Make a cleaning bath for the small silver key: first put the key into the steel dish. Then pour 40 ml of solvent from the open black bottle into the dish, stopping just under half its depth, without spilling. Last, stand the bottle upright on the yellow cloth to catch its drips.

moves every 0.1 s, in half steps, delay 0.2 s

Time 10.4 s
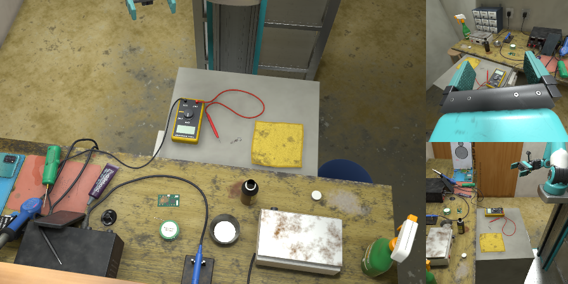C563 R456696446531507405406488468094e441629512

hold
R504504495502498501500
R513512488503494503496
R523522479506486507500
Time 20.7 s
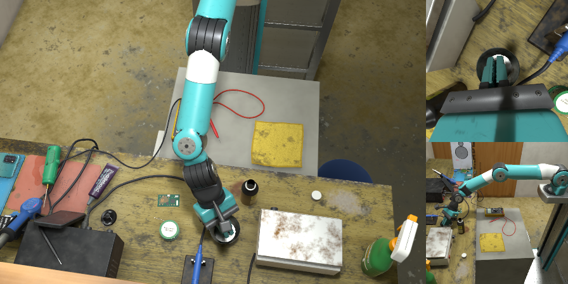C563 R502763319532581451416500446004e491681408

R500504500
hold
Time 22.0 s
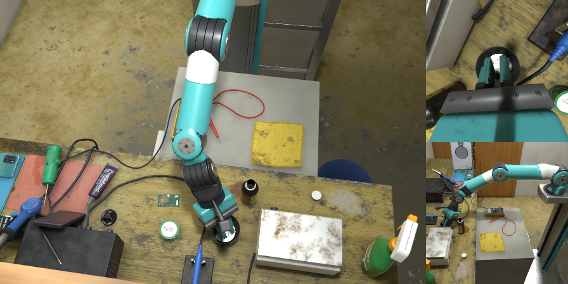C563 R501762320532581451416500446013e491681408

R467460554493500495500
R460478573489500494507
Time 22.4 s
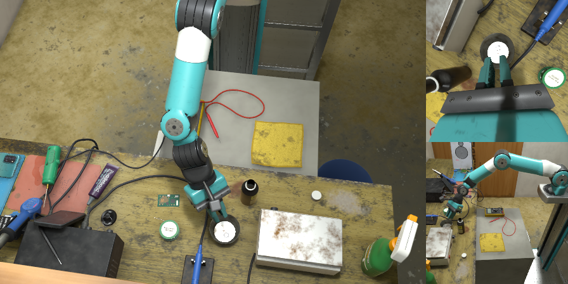C563 R496752329533578447416500446013e487664411

R531502578483500487500
R558504564484500490522
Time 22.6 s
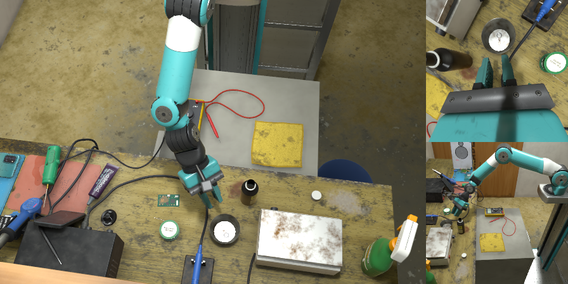C563 R493752338536574443416500446031e483657414

R564502547488500491500
R556502533492500493509
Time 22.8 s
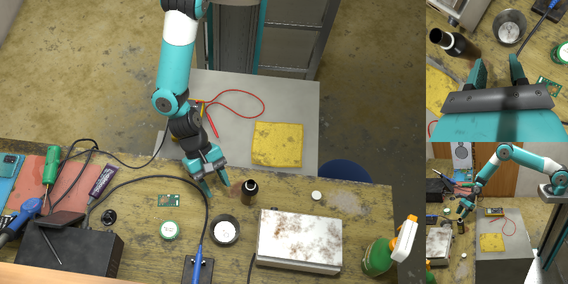C563 R498752346539568438416500446055e481654416

R541502521495500496500
R527502512496498499500
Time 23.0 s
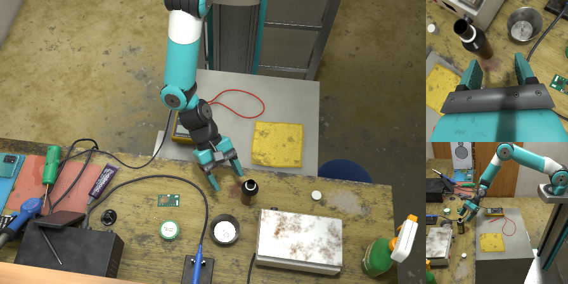C563 R505752351541564435416500447072e482652416

R517500506496498499500
R508500503
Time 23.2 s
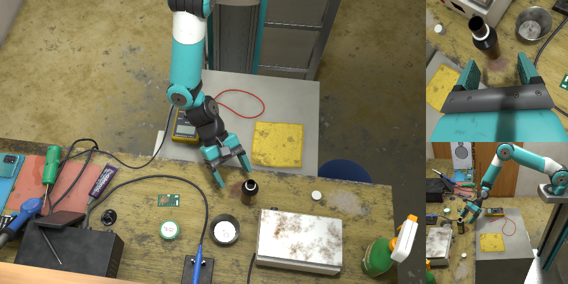C563 R508752353542563434415500447073e484652415

R504500501
R502500501500500500503
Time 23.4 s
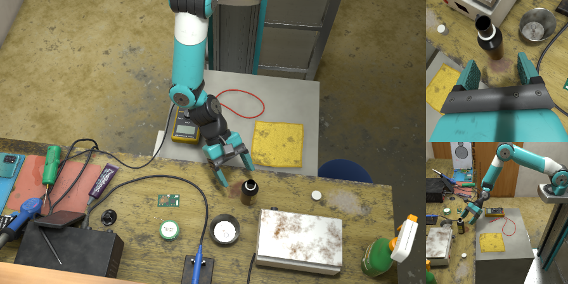C563 R510752353542561433416500446073e485652415

hold
hold
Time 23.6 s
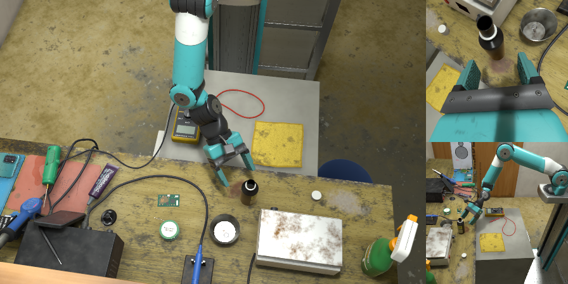C563 R510752353542561433416500446073e485652415

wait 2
R508510490499500497500
R516520478495500496494
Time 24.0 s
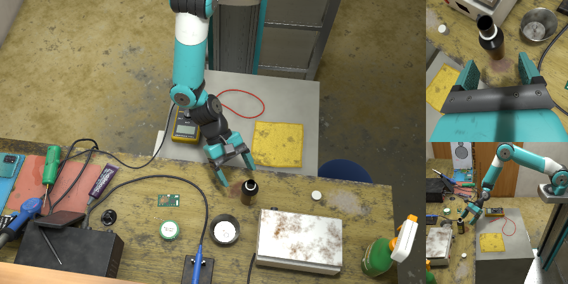C563 R510752353542561433416500446076e485652415

R525532467489500494500
R530534460488500491491
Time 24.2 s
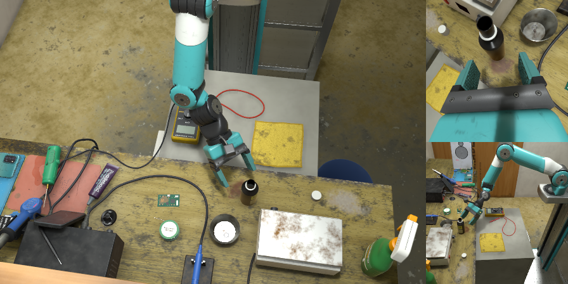C563 R511753352543561433416500446076e485653414

R527534461491500495500
R520526469494500498497
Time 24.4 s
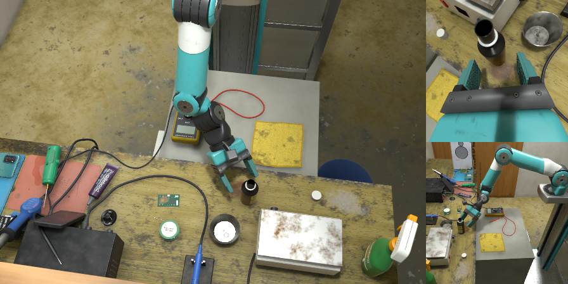C563 R513756349544557431416500446070e487659412

R513516481
R507508492
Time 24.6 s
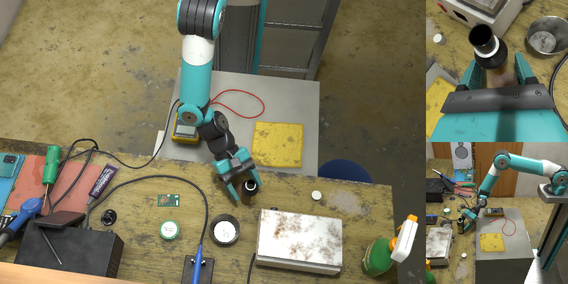C563 R516760344545554429416500446063e488665410

R501502496
hold
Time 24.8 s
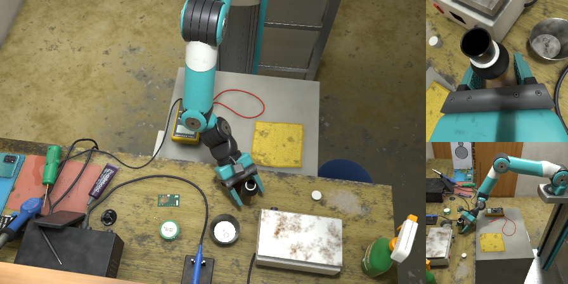C563 R518762342546553429416500446060e490668409

hold
R500500500500500500480
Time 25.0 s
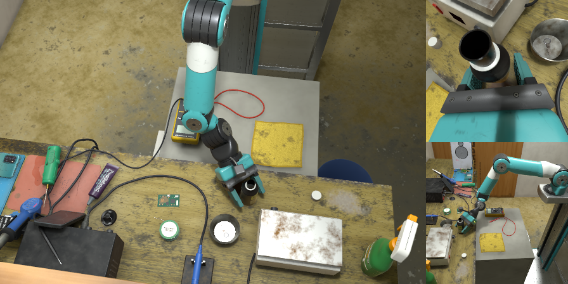C563 R518762342546553429416500446060e490669409

hold
hold
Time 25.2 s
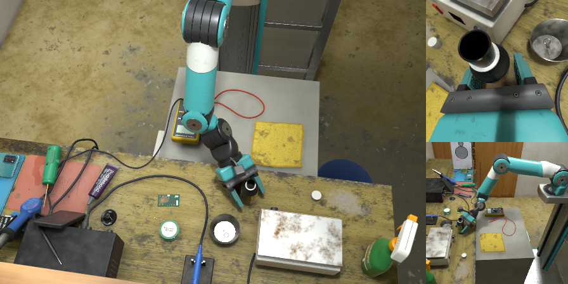C563 R518762342546553429416500446060e490669409

hold
hold
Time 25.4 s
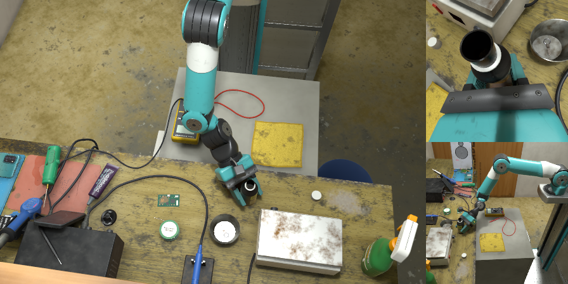C563 R518762342546553429416500446044e490669409

hold
R499484502
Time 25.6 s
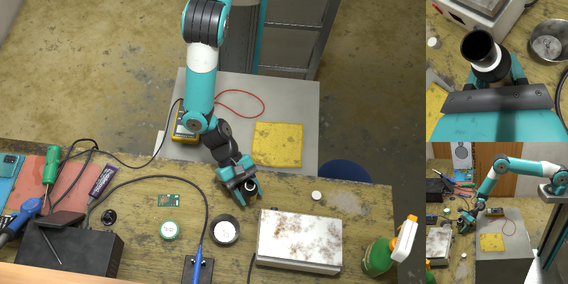C563 R518762341546553429416500446044e490669409

R496468500
R481456493503502510500
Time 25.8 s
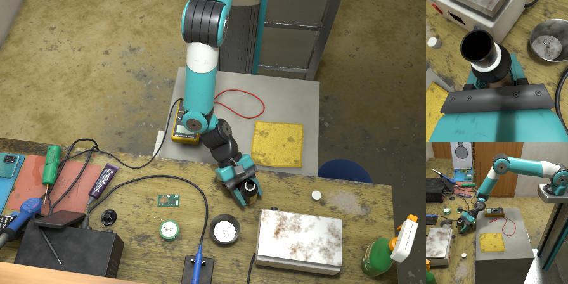C563 R518762342546553429416500446044e490669409

R466458489507506522500
R452472487509506529500
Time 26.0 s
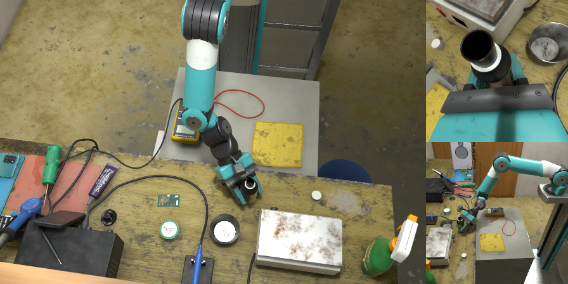C563 R518759342545553428416499446044e490666410

R444494484511506534500
R440502482510508536500
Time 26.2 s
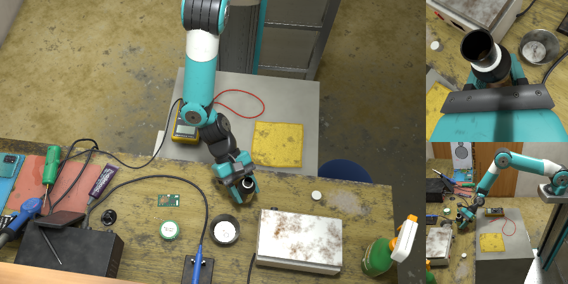C563 R514754340540558429415494448044e491659411

R442502483510508536500
R440502482510508536500
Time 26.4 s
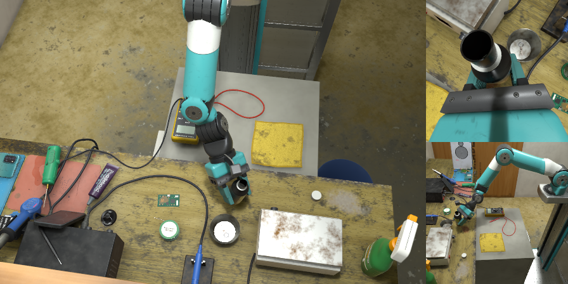C563 R508754339531565431415486449044e492655412

R442504483512508536500
R442504485510508536500
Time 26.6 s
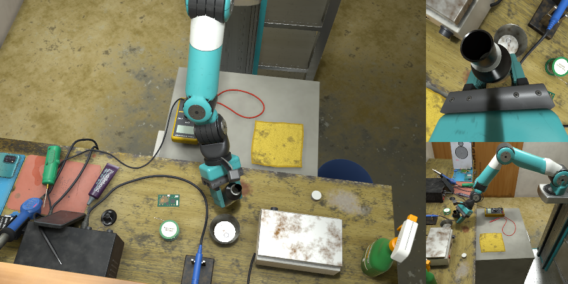C563 R501754337520571433416477451044e494653412

R442504485510508538500
R443504486510508536500
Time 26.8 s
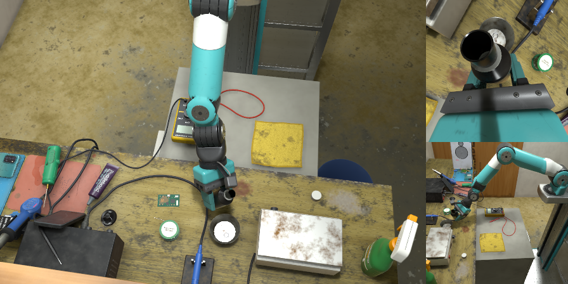C563 R495754335508576436419467452044e495653412

R448506485512508536500
R455508488510508536500
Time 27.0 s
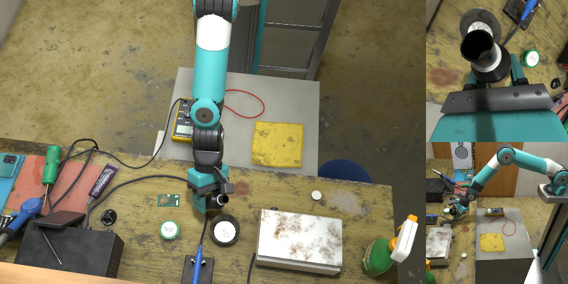C563 R488755333495579438422458453044e497653411

R466512489510508536500
R476516491510506536500
